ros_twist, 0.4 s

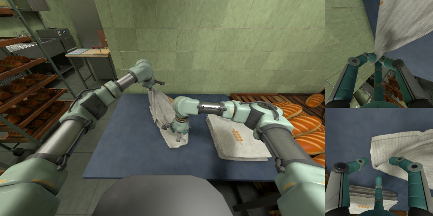R 477 -97 108, 6 -2 -100, 98 -19 6, 56, tips 0 -36 147, 31 18 146, -32 18 147. L 765 85 259, 64 0 -77, -74 -26 -62, 1, tips 0 4 147, 13 -8 147, -4 -5 149. Base. Head 0 42. Camera 111 0 652, 74 0 -67, 0 -100 0

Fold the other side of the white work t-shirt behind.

right_twist: {linear: {x: -0.009, y: 0.037, z: -0.069}, angular: {x: 0.03, y: 0.05, z: -0.23}}
right_gripper: {position: 0.056}
right_thumb: {thumb_x: 0.000, thumb_y: 0.000, thumb_z: 0.000}
right_index: {index_x: 0.000, index_y: 0.000, index_z: 0.000}
right_middle: {middle_x: 0.000, middle_y: 0.000, middle_z: 0.000}
left_twist: {linear: {x: 0.000, y: 0.000, z: 0.000}, angular: {x: 0.00, y: 0.00, z: 0.00}}
left_gripper: {position: 0.017}
left_thumb: {thumb_x: 0.000, thumb_y: 0.000, thumb_z: 0.000}
left_index: {index_x: 0.000, index_y: 0.000, index_z: 0.000}
left_middle: {middle_x: 0.000, middle_y: 0.000, middle_z: 0.000}
cmd_vel: {linear: {x: 0.000, y: 0.000}, angular: {z: 0.000}}
head: {pan: 0.00, tilt: 0.00}
